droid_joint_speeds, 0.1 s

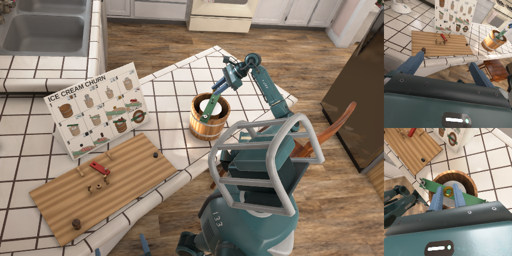R joints 114 128 -79 98 -71 97 -48, 206 -602 264, 57 23 -79, 39 -92 1, 24. L joints 20 44 13 141 -87 83 1, 357 165 298, 44 -77 -45, -84 -53 9, 110. Torso joints 391. Base. Camera 227 438 1150, 3 -66 -75, -97 -21 15

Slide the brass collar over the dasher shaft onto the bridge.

[0.00, 0.02, -0.04, 0.00, -0.01, -0.03, -0.03, 1.00, 0.00, 0.00, 0.00, 0.00, 0.00, 0.00, 0.00, 0.00, 0.001, 0.000, 0.000, 0.00]
